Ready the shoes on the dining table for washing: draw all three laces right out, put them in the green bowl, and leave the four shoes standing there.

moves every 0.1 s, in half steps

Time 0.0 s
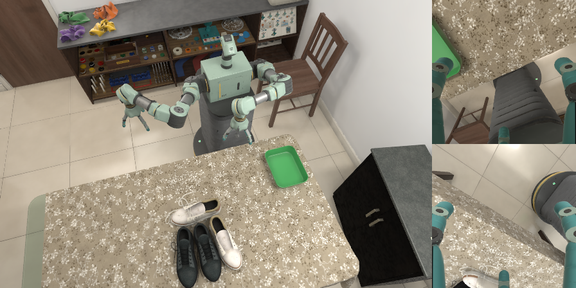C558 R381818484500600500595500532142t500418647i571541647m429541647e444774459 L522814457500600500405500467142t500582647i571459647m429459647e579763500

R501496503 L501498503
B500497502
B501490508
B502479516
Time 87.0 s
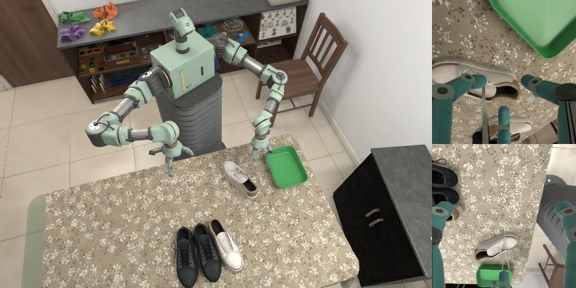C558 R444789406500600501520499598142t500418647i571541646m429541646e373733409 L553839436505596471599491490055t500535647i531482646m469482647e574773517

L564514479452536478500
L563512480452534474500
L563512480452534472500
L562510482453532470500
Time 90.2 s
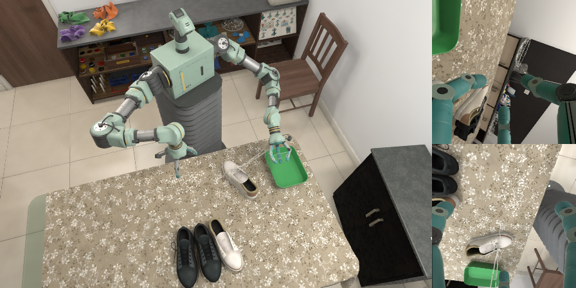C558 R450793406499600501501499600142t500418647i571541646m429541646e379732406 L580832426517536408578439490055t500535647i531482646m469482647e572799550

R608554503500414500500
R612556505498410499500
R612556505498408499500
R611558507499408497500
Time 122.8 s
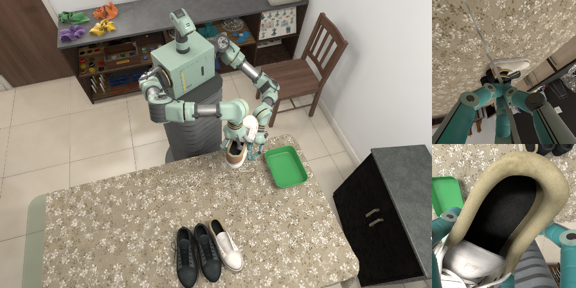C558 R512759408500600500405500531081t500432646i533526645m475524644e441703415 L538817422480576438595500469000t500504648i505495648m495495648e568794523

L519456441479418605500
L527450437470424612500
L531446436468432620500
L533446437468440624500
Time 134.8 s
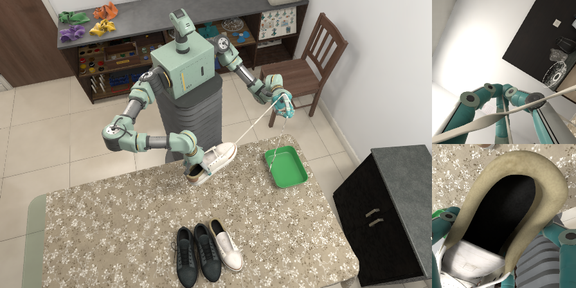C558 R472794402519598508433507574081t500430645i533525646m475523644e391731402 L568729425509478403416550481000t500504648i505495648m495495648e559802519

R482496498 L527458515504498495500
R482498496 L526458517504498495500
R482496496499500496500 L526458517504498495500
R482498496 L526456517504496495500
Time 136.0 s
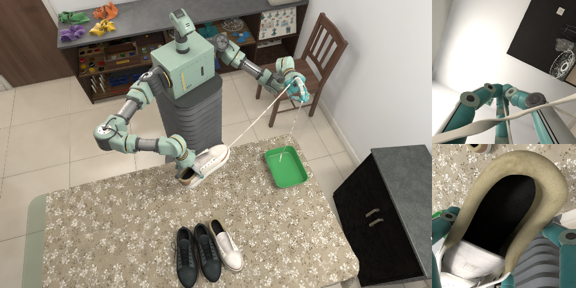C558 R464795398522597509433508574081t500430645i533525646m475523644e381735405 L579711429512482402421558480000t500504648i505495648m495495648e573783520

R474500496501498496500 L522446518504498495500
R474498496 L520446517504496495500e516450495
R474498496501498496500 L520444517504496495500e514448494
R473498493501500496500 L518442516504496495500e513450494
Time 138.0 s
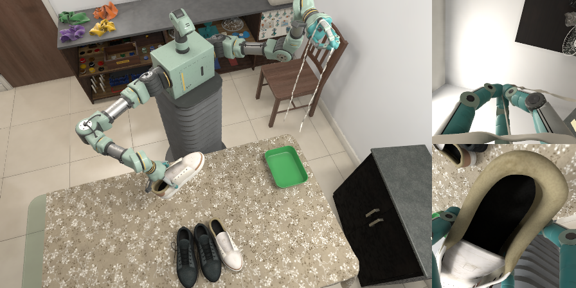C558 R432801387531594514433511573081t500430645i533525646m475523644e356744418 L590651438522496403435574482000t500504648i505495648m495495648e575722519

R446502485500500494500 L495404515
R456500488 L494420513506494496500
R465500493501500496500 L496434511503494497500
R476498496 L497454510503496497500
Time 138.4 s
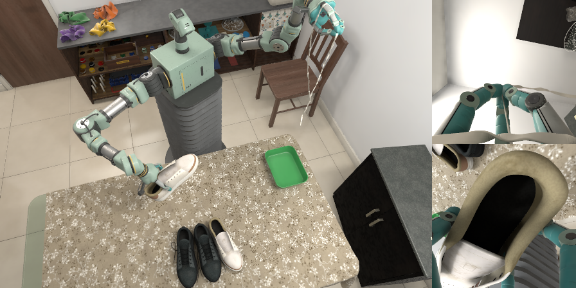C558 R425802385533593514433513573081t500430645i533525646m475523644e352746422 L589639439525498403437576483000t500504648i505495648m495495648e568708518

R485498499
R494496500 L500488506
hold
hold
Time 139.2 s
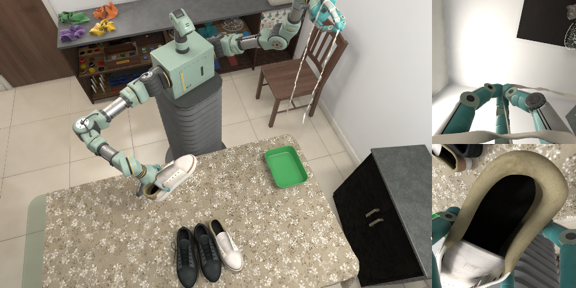C558 R424802384533593514433512573081t500430645i533525646m475523644e351746422 L589637439525499403438577483000t500504648i505495648m495495648e566704518

R503494505 L501498509
hold
hold
Ri489480494m510474491
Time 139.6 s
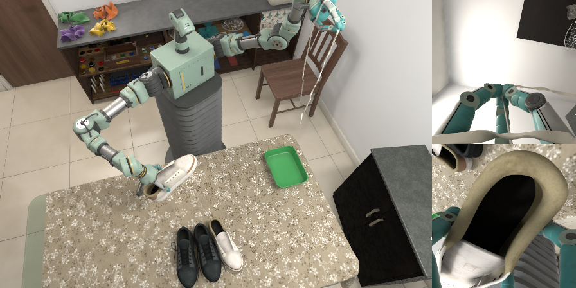C558 R424802385533593514433512573081t500430645i533525646m475523644e351746422 L589637439525499403438577483000t500504648i505495648m495495648e566704518

hold
hold
hold
hold
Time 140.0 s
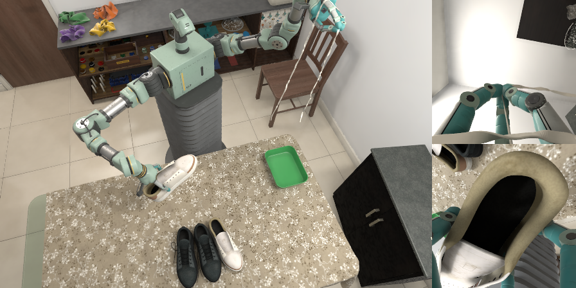C558 R424802385533593514433512573080t500430645i532525645m475523644e351746422 L589637440525499403438577483000t500504648i505495648m495495648e566704519

hold
hold
hold
hold
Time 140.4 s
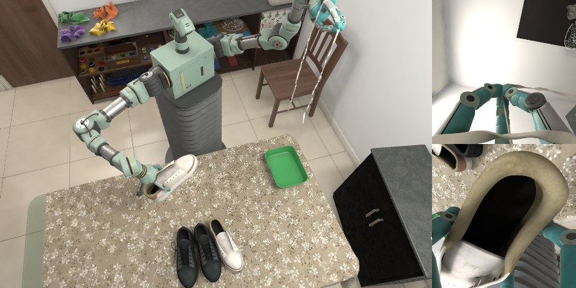C558 R424802385533593514433512573080t500430645i532525645m475523644e351746422 L590637440525499403438577483000t500504648i505495648m495495648e566704519

hold
hold
hold
hold
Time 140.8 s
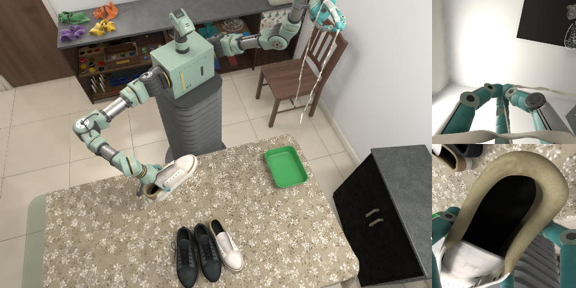C558 R424802385533593514433512573080t500430645i532525645m475523644e351746422 L589637440525499403438577483000t500504648i505495648m495495648e566704519

hold
hold
hold
hold
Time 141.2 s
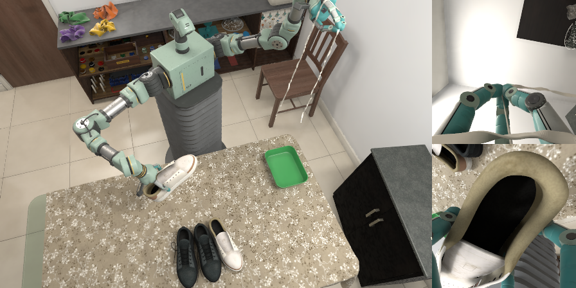C558 R424802385533593514433512573080t500430645i532525645m475523644e351746422 L589637440525499403438577483000t500504648i505495648m495495648e566704519

hold
hold
hold
hold
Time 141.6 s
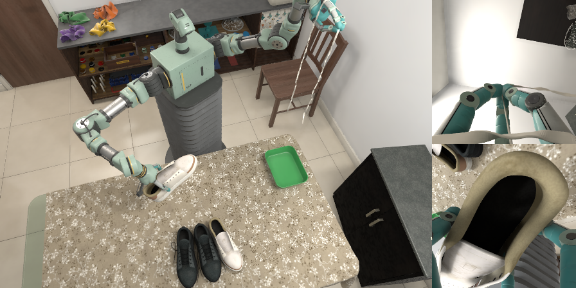C558 R424802385533593514433512573080t500430645i532525645m475523644e351746422 L589637440525499403438577483000t500504648i505495648m495495648e566704519

hold
hold
hold
hold
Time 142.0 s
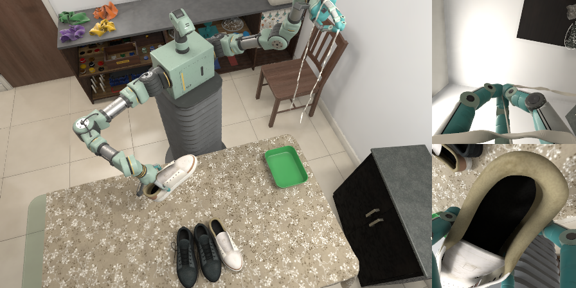C558 R424802385533593514433512573080t500430645i532525645m475523644e351746422 L589637440525499403438577483000t500504648i505495648m495495648e566704519

hold
hold
hold
hold
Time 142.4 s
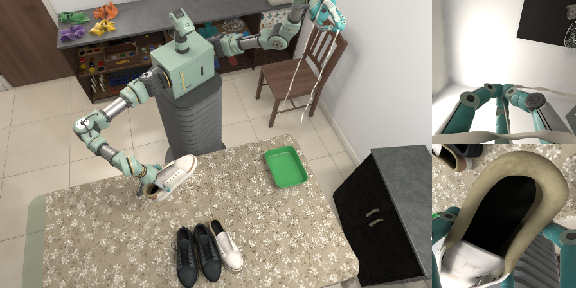C558 R424802385533593514433512573080t500430645i532525645m475523644e351746422 L589637440525499403438577483000t500504648i505495648m495495648e566704519

hold
hold
hold
hold
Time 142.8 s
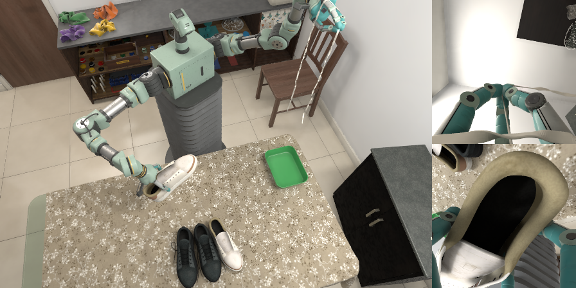C558 R424802385533593514433512573080t500430645i532525645m475523644e351746422 L589637440525499403438577483000t500504648i505495648m495495648e566704519

hold
hold
hold
hold
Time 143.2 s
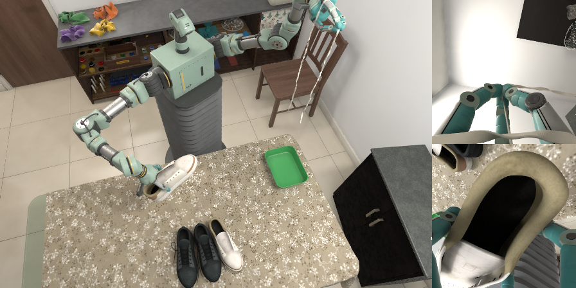C558 R424802385533593514433512573080t500430645i532525645m475523644e351746422 L589637440525499403438577483000t500504648i505495648m495495648e566704519

hold
hold
hold
hold
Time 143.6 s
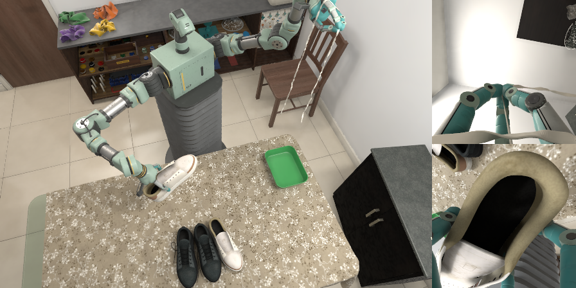C558 R424802385533593514433512573080t500430645i532525645m475523644e351746422 L589637440525499403438577483000t500504648i505495648m495495648e566704519

hold
hold
Ri490479495m511475491
hold
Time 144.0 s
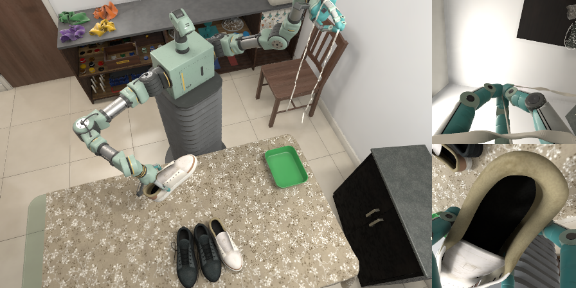C558 R424802385533593514433512573080t500430645i533525645m475523644e351746422 L589637440525499403438577483000t500504648i505495648m495495648e566704519

hold
hold
hold
hold
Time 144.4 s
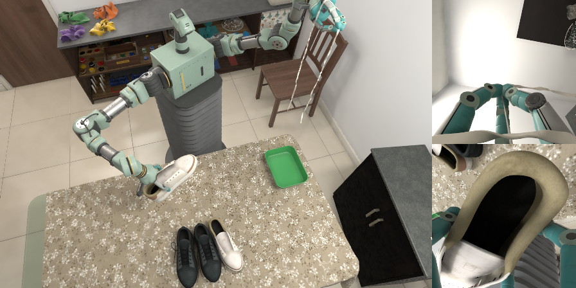C558 R424802385533593514433512573080t500430645i533525645m475523644e351746422 L589637440525499403438577483000t500504648i505495648m495495648e566704519

hold
hold
hold
hold
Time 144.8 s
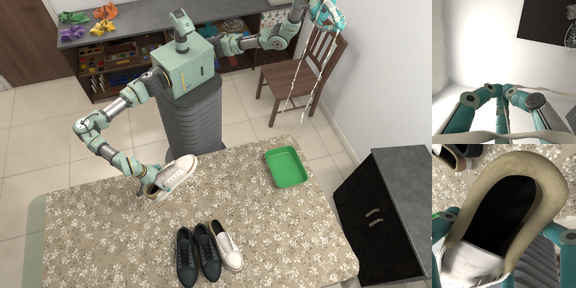C558 R424802385533593514433512573080t500430645i533525645m475523644e351746422 L589637440525499403438577483000t500504648i505495648m495495648e566704519

hold
hold
hold
hold
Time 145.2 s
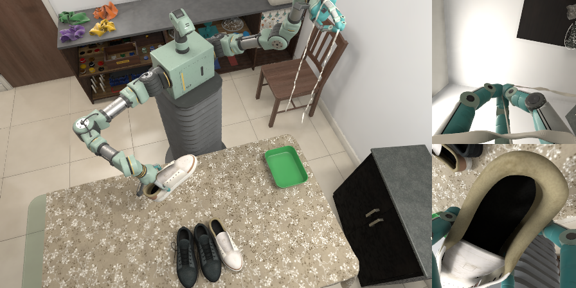C558 R424802385533593514433512573080t500430645i533525645m475523644e351746422 L589637440525499403438577483000t500504648i505495648m495495648e566704519

hold
hold
hold
hold
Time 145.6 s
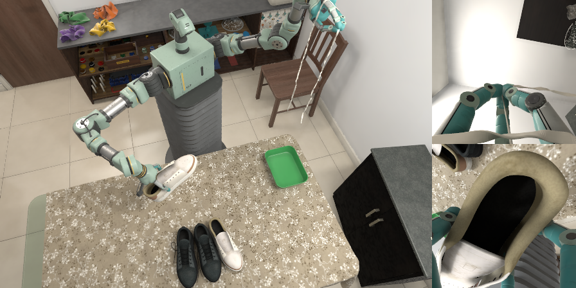C558 R424802385533593514433512573080t500430645i533525645m475523644e351746422 L589637440525499403438577483000t500504648i505495648m495495648e566704519

hold
hold
hold
R501498504 L500502506
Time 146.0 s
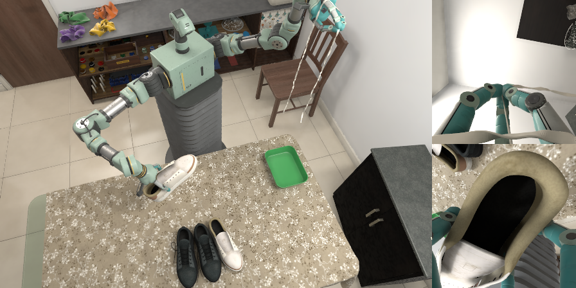C558 R424802385533593514433512573080t500430645i533525645m475523644e351746422 L589637440525499403438577483000t500504648i505495648m495495648e566704519

R501510504e503512497 L500514506e497518495
R501526504e503528497 L500530506e497534495
R501544503e503544497 L500550506e499552496
R499560502501500498500e503558497 L500564506e503568497
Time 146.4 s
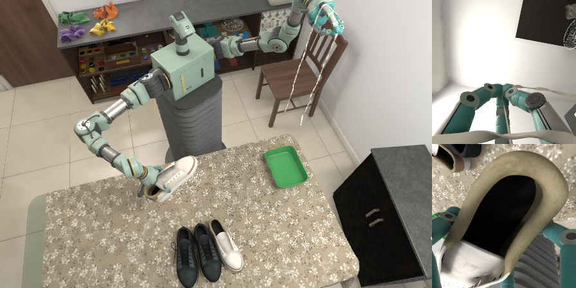C558 R425807385533593514433512573080t500430645i533525645m475523644e351749422 L589642440525499403438577483000t500504648i505495648m495495648e567708518

R499564502e503560497 L500566506e503570497
R499562504e503560497 L500564506e501568496
R501556504e503560497 L500560506e499564497
R501554504e503560497 L500558506e497562497
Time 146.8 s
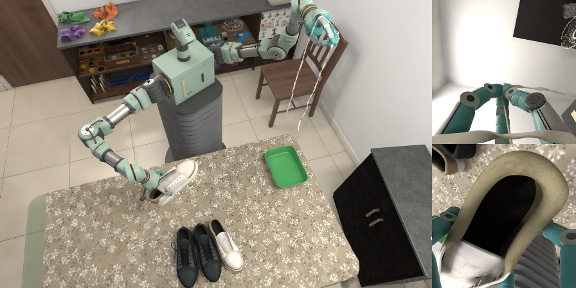C558 R424816384533593515433512573080t500430645i533525645m475523644e351758422 L590651439525499403438577483000t500504648i505495648m495495648e567718518

R501554504e503562497 L500558506e497560497
R499554504e503562497 L500556506e497560497
R499554504e503560497 L498556506e497560497
R499554502e503558497 L498558506e497560497
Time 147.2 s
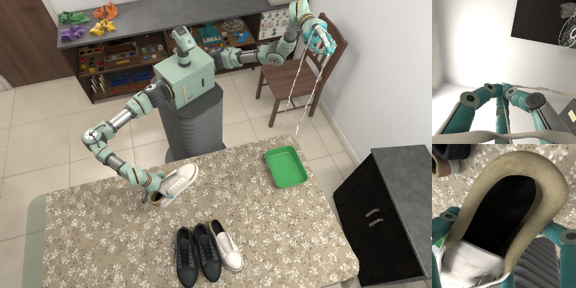C558 R424826385533593515433512573080t500430645i533525645m475523644e351768422 L590662440525499403438577483000t500504648i505495648m495495648e567727518

R499556502e503560497 L500560506e497562497
R501558503e504562495 L500562506e499566496
R501554504e503560497 L500558506e499562496
R501546504e503556497 L501550504e495552496
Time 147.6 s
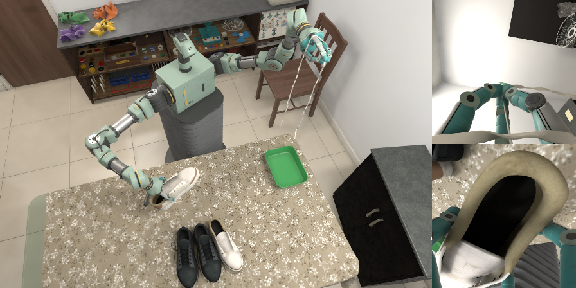C558 R425836385533593515433512573080t500430645i533525645m475523644e351777422 L589671440525499403438577483000t500504648i505495648m495495648e567737518

R501532504e503548497 L501536504e489538496
hold
hold
hold
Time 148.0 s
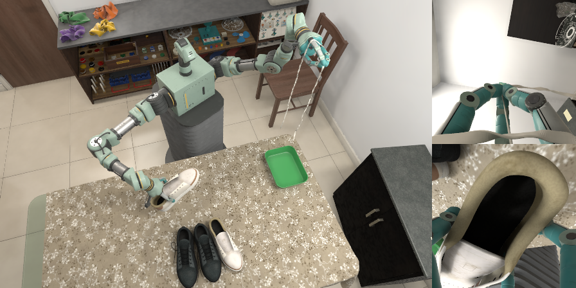C558 R425839385533593514433513573080t500430645i533525645m475523644e351783422 L589674440525499403438577483000t500504648i505495648m495495648e566741518

hold
hold
hold
hold
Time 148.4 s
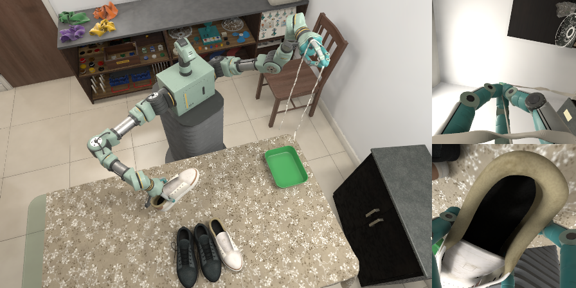C558 R425839385533593515433512573080t500430645i533525645m475523644e351783422 L590674440525499403438577483000t500504648i505495648m495495648e566741518

hold
hold
hold
R515494499496476499500 L504526501506502500500
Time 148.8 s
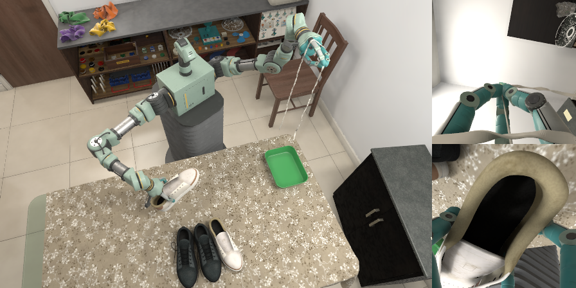C558 R425839385533593515433512573080t500430645i533525645m475523644e351783422 L589674440525499403438577483000t500504648i505495648m495495648e566741518

R532494493493454502500 L509554497513506500500
R547492490491432503500 L516592490521510500500
R554494488490424505500 L521616486525514500500
R556492489490420505500 L525634483530516499500
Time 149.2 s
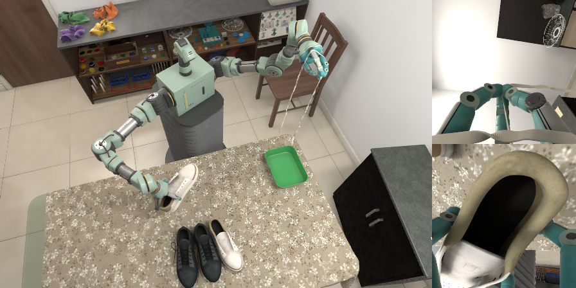C558 R431839383525595520413513547080t500430645i533525645m475523644e359780416 L592688437521508403438578494000t500504648i505495648m495495648e569747518

R556492489490420505500 L523640482532518498500
R554492488489420503500 L520642483534518498500
R554492488491420503500 L519642485535520497500
R556492489491418503500 L516644488531524483500
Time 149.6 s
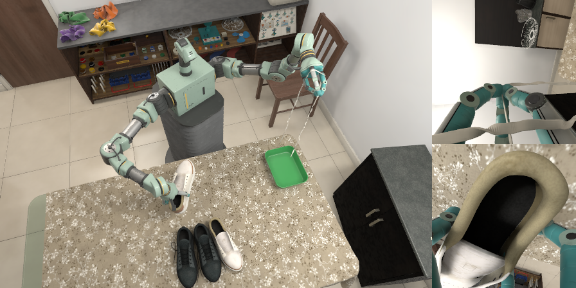C558 R438839381515596523402513512080t500430645i533525645m475523644e371776409 L594707434513523404438578510000t500504648i505495648m495495648e574757519

R556492491490418505500 L515648492526530466500
R558494489488418505500e596464468 L512650495521538448500
R556494491488420505500e595466472 L506652500518542437500
R556494491489420503500e590472476 L503652503516546430500
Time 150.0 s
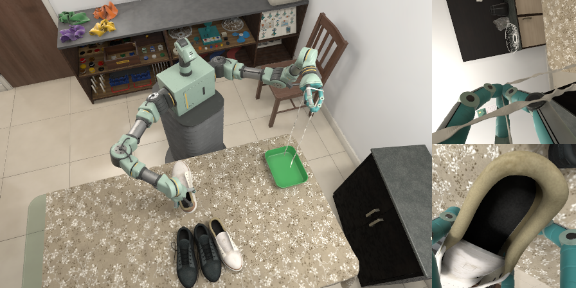C558 R447839379502598520407509465080t500430645i533525645m475523644e384771404 L596733433502534406464588532000t500504648i505495648m495495648e579771520

R554496490489420501500e584478481 L501652504515548427500
R554498490490420497500 L501650504514548425500
R554500490492418493500 L499652504514548425500
R554500490494418492500 L499650502514548423500e496594499
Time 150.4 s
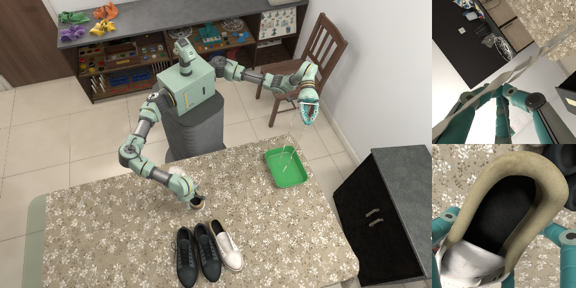C558 R455839377496599514430507429080t500430645i533525645m475523644e395768402 L596756433494542410509590542000t500504648i505495648m495495648e581786523

R554500490494418492500 L499650502514548425500
R554500490492420491500 L499650504514550425500
R552502489492420491500 L498650506514552425500
R551504491492420491500 L499646510512558424500
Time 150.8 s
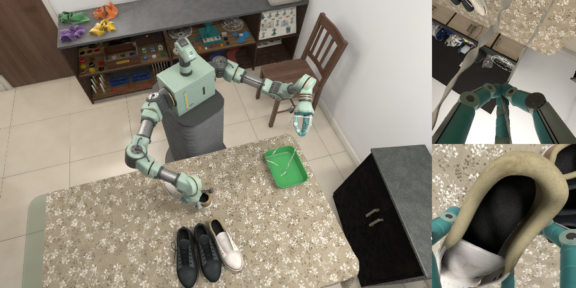C558 R462840375495599509460507409080t500430645i533525645m475523644e402767401 L596776433490551414547578541000t500504648i505495648m495495648e580800524

R551504491492418491500 L498638512509564425500
R549506493492418491500 L499634515507568427500e482564496
R545510491492420493500 L498632514509572427500
R540518492492424493500 L498632514509572427500
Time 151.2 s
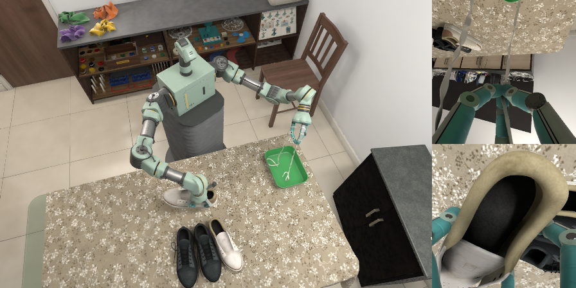C558 R469841373497600503502504400080t500430645i533525645m475523644e408767400 L596798435484560421583551522000t500504648i505495648m495495648e578810525

R538530493494430494500 L495630515509572427500
R531556495496450494500 L497630516508572429500
R526584498 L494630517508574429500
R515606499498488499500 L495632515508574429500e471554486
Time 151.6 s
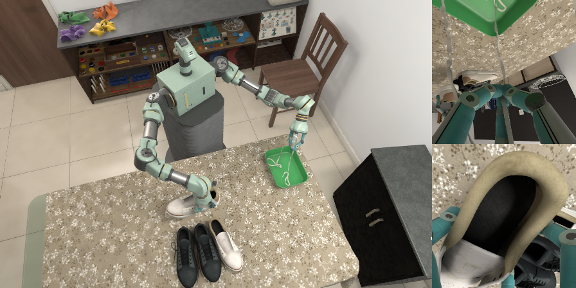C558 R475851371500600500532500405080t500430645i533525645m475523644e412771399 L595820437480571433598512484000t500504648i505495648m495495648e575818525

R508616501 L496630513508572429500e467558485
R504610501 L496630511511564439500e466554483
R499598502 L495626509516552451500e468546483
R499574504 L496624507522540465500e469534479
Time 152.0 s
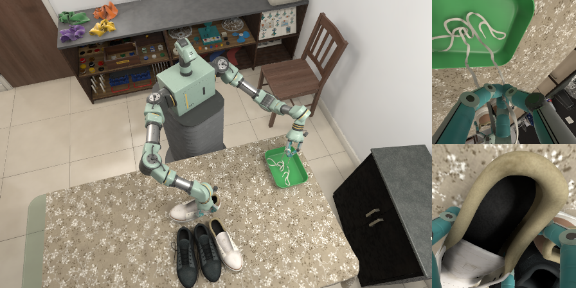C558 R476868371500600500533500406080t500430645i533525645m475523644e415782398 L595841438483581444587485453000t500504648i505495648m495495648e571826523

R497556503 L496620505525532474500
R499542504 L497610503525524481500
R499534504 L499594502522518484500
R499522504 L497564501
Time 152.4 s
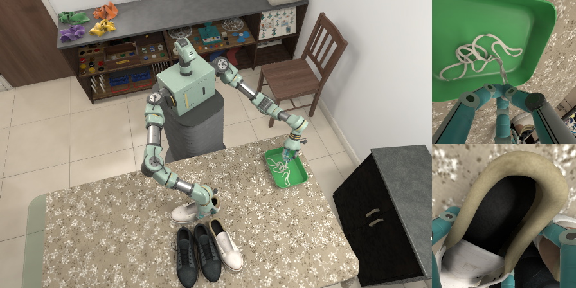C558 R476875371500600500533499406080t500430645i533525645m475523644e417787398 L595856439485588455579483441000t500504648i505495648m495495648e567830520

L499536504508506494500
hold
hold
R499496504
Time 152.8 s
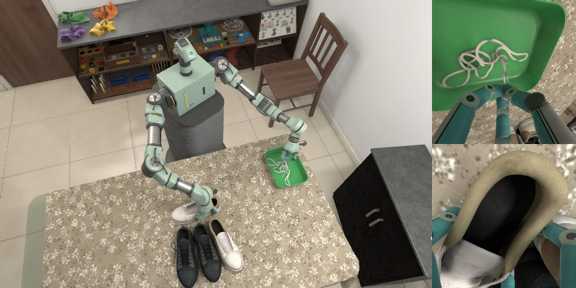C558 R476877371500600499533499406080t500430645i533525645m475523644e417788398 L595861439486590459577484438000t500504648i505495648m495495648e566831520

hold
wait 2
L498494499
hold
L498494499
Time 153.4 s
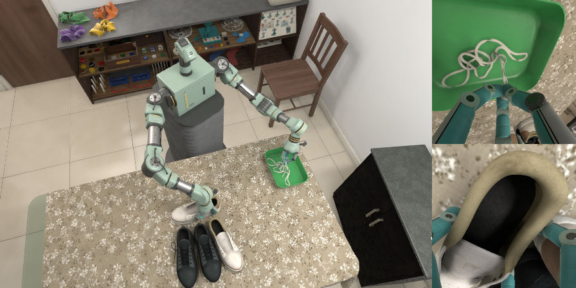C558 R476877371500600499533499406080t500430645i533525645m475523644e417788398 L595861439486590459577484438000t500504648i505495648m495495648e566830519

hold
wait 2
R499498502t500519502i493491498m507488496 Lt500477484i473517477m527517476
Rt500499500i499500500m501500500 Lt500499494i493506491m506506491
Rt500498500i501500500m499501500 Lt500524499i519491499m482491498
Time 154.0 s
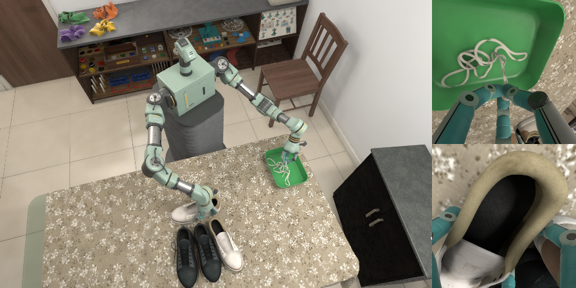C558 R476877371500600499533499406083t500429645i533526645m475525644e417788398 L595861439486590459577484438000t500506646i506496646m494496646e566830519

Rt500497500i503500500m497500500 Lt500529500i522488500m478489499
Rt500498500i504501500m496501500 Lt500527500i530483501m473485502
Rt500497500i513504500m487504501 Lt500517499i518490500m483490501
Rt500492500i525509501m468514501 Lt500507499i508495500m491495500
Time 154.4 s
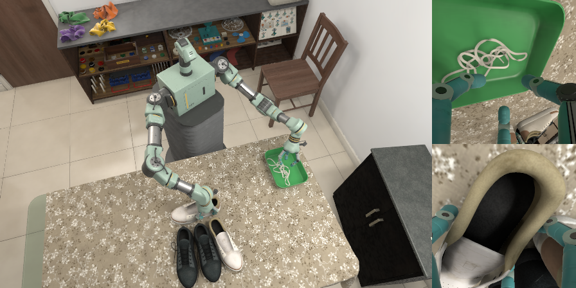C558 R476877371500600499533500406097t500424645i541529646m466528645e417788398 L595861439486590459577484438058t500537646i533481646m469482647e566830519

Rt500493501i523509501m469511502
Rt500499501i515506500m479506500
Rt500505502i506502500m492500500
Rt500508501i502500500
Rt500508500
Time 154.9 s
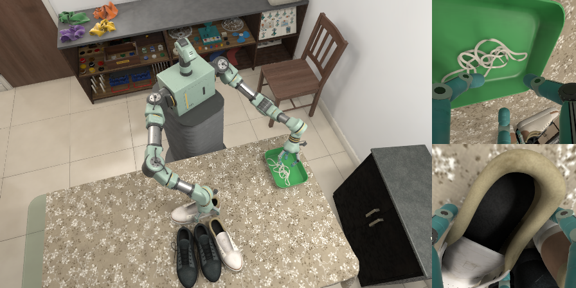C558 R476877371500600500533500406126t500428646i561536647m439536647e417788398 L595861439486590459577484438061t500538646i533481646m467481646e566830519

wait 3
Rt500502501
hold
hold
R497468501 L499474504
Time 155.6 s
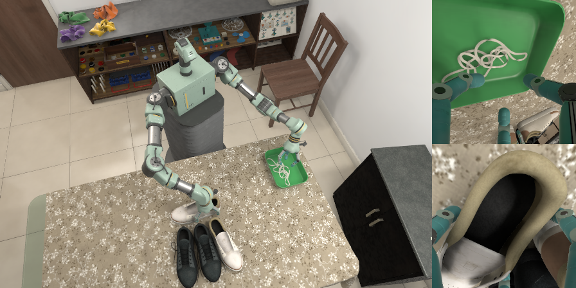C558 R476877371500600500533500406125t500429647i561536647m439536647e417788398 L595861439486590459577484438061t500538646i533481646m467481646e566830519

R497436501t500502500 L497450503
R497400501 L497424503499500497500
R497376501500498500500 L496412505500498500500
R494364498 L498408506503484505500
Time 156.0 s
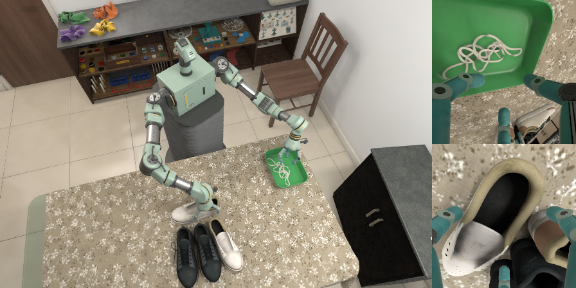C558 R476866371500600499533499406124t500431647i561536647m439536647e415781398 L595852439487590458577483438061t500538646i533481646m467481646e568827519

R490364493500504500500t500503500i497498500m503498500 L498408506508466515500
R487394489502532501500t500504500i496497500m508495500 L499410504513442525500
R483428486504564501500i496497500m504497500 L497412503517424531500e519432479
R483460482506592502500t500502500i496497500m504497500 L494414504520412536500
